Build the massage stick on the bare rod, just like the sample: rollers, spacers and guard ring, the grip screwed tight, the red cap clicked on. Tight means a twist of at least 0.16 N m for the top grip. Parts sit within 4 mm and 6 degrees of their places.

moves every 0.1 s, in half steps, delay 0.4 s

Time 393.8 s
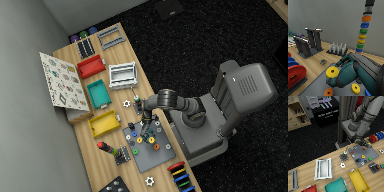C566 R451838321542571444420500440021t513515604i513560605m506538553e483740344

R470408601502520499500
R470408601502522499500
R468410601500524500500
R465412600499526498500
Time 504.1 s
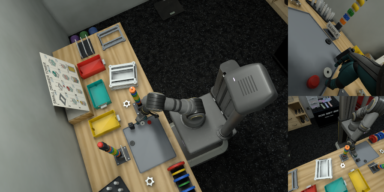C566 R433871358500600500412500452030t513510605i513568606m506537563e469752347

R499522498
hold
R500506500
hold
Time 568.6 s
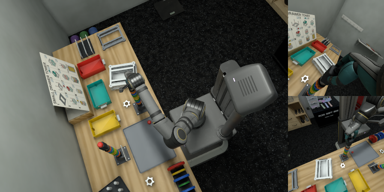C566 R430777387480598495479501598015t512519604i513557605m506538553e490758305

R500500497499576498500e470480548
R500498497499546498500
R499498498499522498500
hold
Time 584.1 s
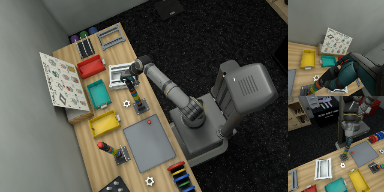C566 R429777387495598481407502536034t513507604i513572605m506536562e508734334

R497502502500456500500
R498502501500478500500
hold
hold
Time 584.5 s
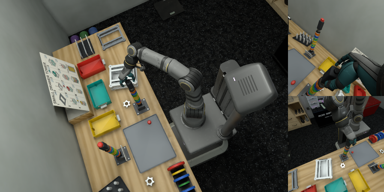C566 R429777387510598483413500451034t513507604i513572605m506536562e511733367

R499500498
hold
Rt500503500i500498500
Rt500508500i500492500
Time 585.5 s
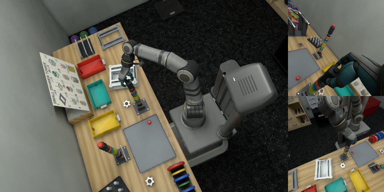C566 R429777388513598485424500435021t513516605i513563606m506536562e509737376

Rt502524491i504474489m500500497
Rt503528489i505472488
R497498500500502500500t503530489i505471488m500500497
R500498500500518500500e505488472
R500498500500538500500m500500497
R502498499500570500500
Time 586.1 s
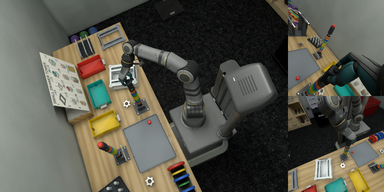C566 R429777388513598485424500435014t513520605i513557605m506537561e509737376

R502500499500598500500
R502500499500620500500i504471487m500500497e475490289
R501502502500630500500
R501500502501634502500
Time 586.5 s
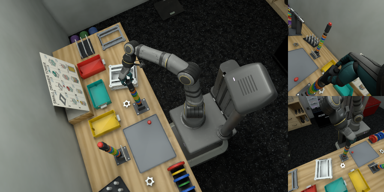C566 R429777388511598484416500445013t512520604i514556605m506537557e510735372

R503500500501636502500
R503500500501632502500t506529488m500501499
R502500499500626500500
R502500499502610499500
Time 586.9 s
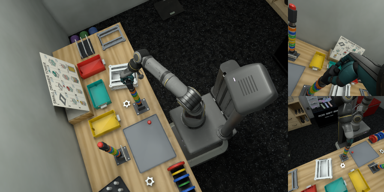C566 R429777387498598480401501511013t511520604i514556606m506537554e507732341

R500500497502592499500
R499500498502574499500
R499500498500564500500
R500500500500558500500t507529489
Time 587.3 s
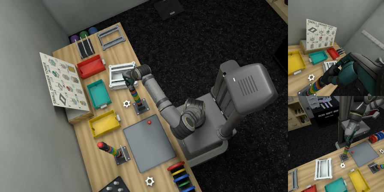C566 R430777388485598487436500577014t511521604i514557606m506538553e499746313

R500500500500554500500
R499500498500554500500
R499500498500554500500
R499500498500556500500
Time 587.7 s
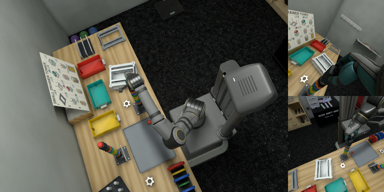C566 R430777387481598495475500597013t510521604i514557606m506538553e489759304

R500500500500554500500t511529489e456538514
R500500500500548500500
R500500500500538500500
R500500500500524500500t515529489
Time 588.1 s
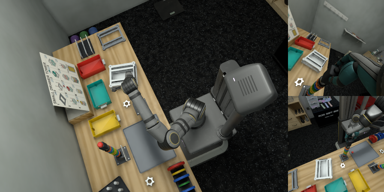C566 R430777387480598501506500600013t508521604i515556606m506538553e482766304

hold
hold
hold
Rt516529489
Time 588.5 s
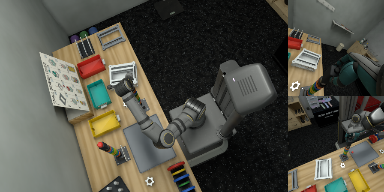C566 R430777387481598506530500596013t506522603i515556606m506538553e476772306

hold
Rt517529488i503471487
R501500502
hold
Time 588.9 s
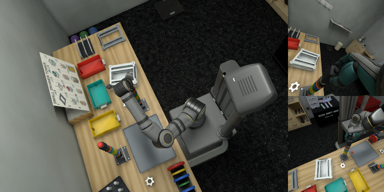C566 R430777387481598507534500594013t507521604i515556606m506538553e475772307

Rt517530488i504472488
hold
hold
Rt510516496i501485495
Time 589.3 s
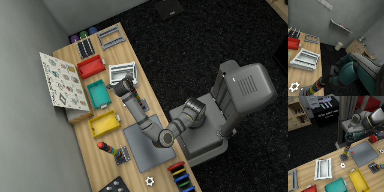C566 R430777387481598507533500594013t508521604i513556606m506538553e475772306

R500498500t499500500i499500500
Rt499499500i499501500
R500496500t500499500i499501500
Rt501498500i500501500
R500496500t501498500i500502500
R510492498t502492500i500508499m500499503
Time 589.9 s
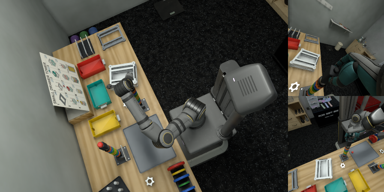C566 R430777387481598507533500594015t508520604i514557606m506538553e475772306

R521486492499500498500t503490500i500512499m500499506
R529480489498498497500t504493500i500508499m500499506
R528478491498496494500i500503500m500500505
R509486496498490490500m500500504
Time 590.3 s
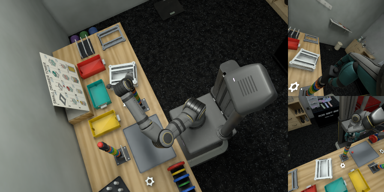C566 R430777387481598507534500594019t508517604i513561606m506538553e475772307

R487494502496484483500
R456510511493474476500
R433524515494466470500
R419538513496456469500
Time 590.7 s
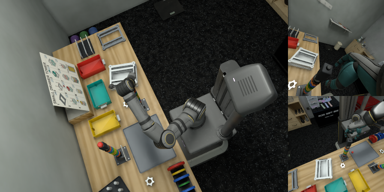C566 R434774386483598506534500594031t512509604i513570605m506536559e477771306

R414550506497450471500e472500529
R420558497499444474500
R430566490501440480500
R446570482502438486500
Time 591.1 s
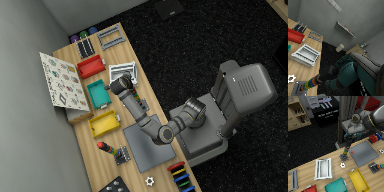C566 R429775387495600501521500598031t512509604i513570605m506536562e475767310

R462570473503436491500
R476572468501436494500
R488572465500436497500e549494459
R498572462498436501500
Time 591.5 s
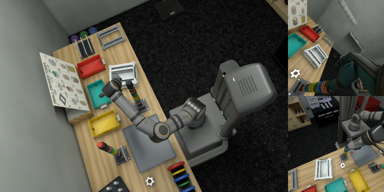C566 R415785387512599502486500599031t512509604i513570605m506536562e471768313

R507570461498436504500
R516568460496438505500
R521568461495438506500
R527568462492438506500
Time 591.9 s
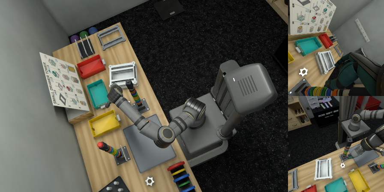C566 R411796382514599507454501589031t512509604i513570605m506536562e477767308

R533568463492438506500e568414545
R538570467489438505500e563404576
R540572467489438505500e555398610
R544574469485438503500e546398653
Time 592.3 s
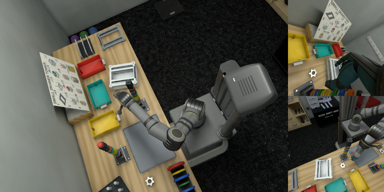C566 R413808376508599509425500566031t512509604i513570605m506536562e489760304

R548578471484438501500e533412687
R551578475483438500500e513442676
R550574477483440500500e481478606
R550572480484440501500e441512524
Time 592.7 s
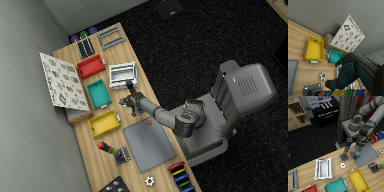C566 R418820369502600505406500535031t512509604i513570605m506536562e500745315

R552580481483438500500
R559592483482438498500
R563600485482440495500
R562606488483446493500
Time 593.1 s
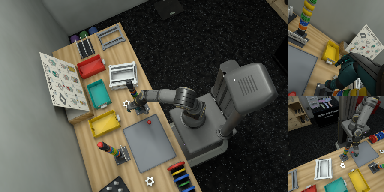C566 R428835364502600495400501496031t512509604i513570605m506536562e503733342

R556608490485454493500
R540600494489468495500
R525588497493482497500
R513564498
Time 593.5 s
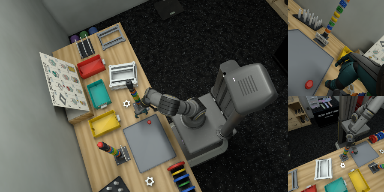C566 R438850360506599487408500461031t512509604i513570605m506536562e485741338

R504544499
R503524500
hold
hold
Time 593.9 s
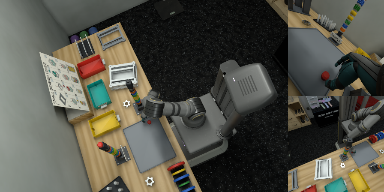C566 R445867359511598483416500445031t512509604i513570605m506536562e467755340

hold
hold
Rt500498501i500503501m499500503
Rt500493501i501509501m499503517
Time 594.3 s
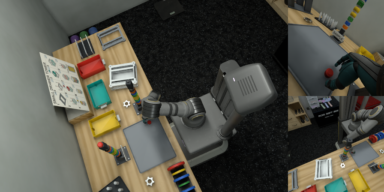C566 R445871359511598483417500445031t512509604i513570605m506536562e463760342

Rt500486501i503515500m498521536
Rt500484499i504515498m498542538
Rt501488498i504510498m499549525
Rm500529508
Rm500517500
Rm500507499
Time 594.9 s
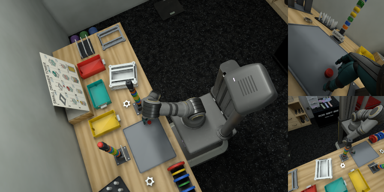C566 R445871359511598483417500445053t512498605i515582606m504545590e463760342

R499500498t500502501i500498501m500499500
R497506495t500508501i500492501m500490500
R495512489t500512501i500488501m500489500
R495520489t500511501i500488500m500489500e489520491
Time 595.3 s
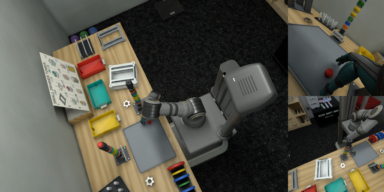C566 R445871359511598483417500445080t513490603i518589604m503585606e463760342

R496526491t500509501i500489500m500489500
R499526496t500505499i500489500m500488500
R499520498t499503498i500489500m500493500
R500512500t500506499i500496500m500494500
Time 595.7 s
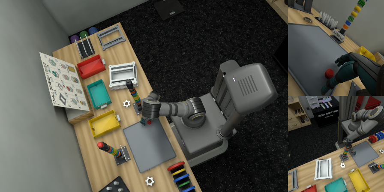C566 R445872358511598483417500445068t513498605i518579606m503578606e463761341

Rt500509500i500496500
Rt500502500i500496499m500497499
Rt500510499i500490498m500493498
Rt501520496i499485497m500490498
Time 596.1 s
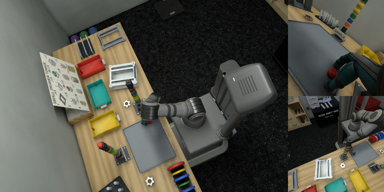C566 R444876357511598483417500445047t513506605i518565606m503566606e460765341

Rt502528492i499483495m500490497
Rt501516496i500488497m500491499
Rt501511498i500487497
hold
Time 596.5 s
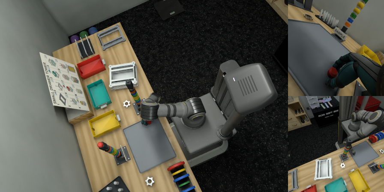C566 R444877357511598483417500445032t513515604i518558604m503561604e460765341

Rt502512497
Rt502516495i499486496m501493499
hold
hold
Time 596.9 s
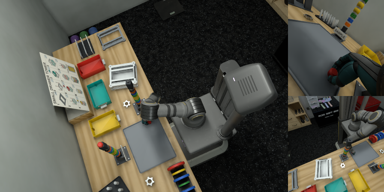C566 R444877357511598483417500445020t513522604i518554604m503555604e460765341

hold
R500484500t503522493i499484494m500493497
R500464500500498500500t505533486i499477490m500489495
R500434503500494500500
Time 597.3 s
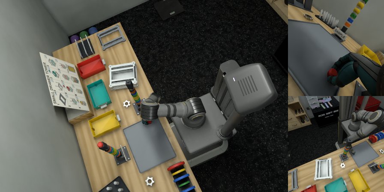C566 R444876357511598483417500445020t512520604i518553605m504553605e460765341

R501410504500490500500t504526491i499482493m500492497
R503388515500480500500t503528490i500480492
R510374525499472498500t503531487i501477490m501491496e574422502
R513368537499468498500t502535484i502475488m501490495e576428508
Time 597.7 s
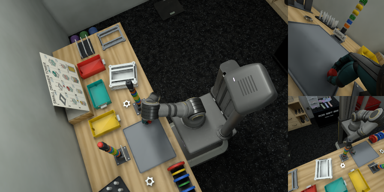C566 R444873357511598483417500444019t513520604i517552605m504552605e461763340

R515366543499470498500t502536483i502474487e578436511
R514366544500476497500m500489495e582440516
R510364542500482497500e587446517
R507362539e591452519
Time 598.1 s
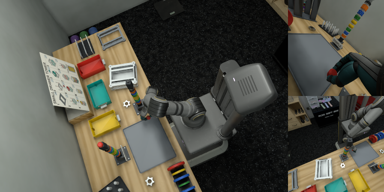C566 R445857359512598484423499437019t515520604i514552605m503551605e472750340

R505360535e593460521
R501360533499502498500e582470516
R496360532499506498500e556482500
R490362534500512500500e526494485
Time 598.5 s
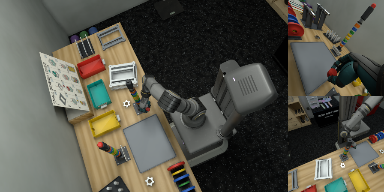C566 R448831367515598487434500425018t512521604i519552605m502551605e486739342

R484362533500516500500e507500483
R475364534500520500500e501500494
R467364537497524500500e501498512
R455370541497530500500t507535484e502496530
